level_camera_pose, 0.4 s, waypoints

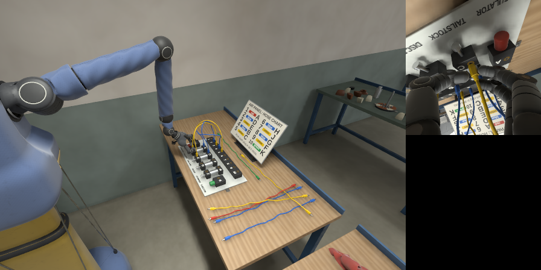R -88 928 1191, 59 76 28, -4 -32 95, 16, tips 0 -20 159, 15 19 160, -15 19 160. Base. Camera 1847, -1 57 82, 100 2 0
R478732548559576528496468595016t500500500i500500500m500500500 B500500500

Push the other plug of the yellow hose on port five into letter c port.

R478729548547584528499469595016m500499500
